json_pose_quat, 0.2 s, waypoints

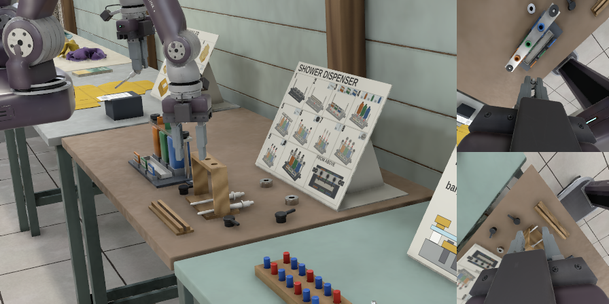R 318 -405 171, -1 0 -100, -84 54 0, 38. L 361 77 293, 1 0 -100, -86 -50 -1, 12. Base. Camera -171 -1864 615, 35 89 -28, 92 -39 -7
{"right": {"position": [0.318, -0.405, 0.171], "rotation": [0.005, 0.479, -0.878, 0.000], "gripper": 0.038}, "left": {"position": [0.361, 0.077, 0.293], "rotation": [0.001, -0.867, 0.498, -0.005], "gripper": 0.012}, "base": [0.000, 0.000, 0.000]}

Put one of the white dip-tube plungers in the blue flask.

{"right": {"rotation": [0.006, 0.482, -0.876, -0.001]}, "left": {"position": [0.363, 0.072, 0.291], "rotation": [-0.023, -0.866, 0.497, -0.047], "gripper": 0.000}, "base": [-0.001, 0.001, 0.000]}
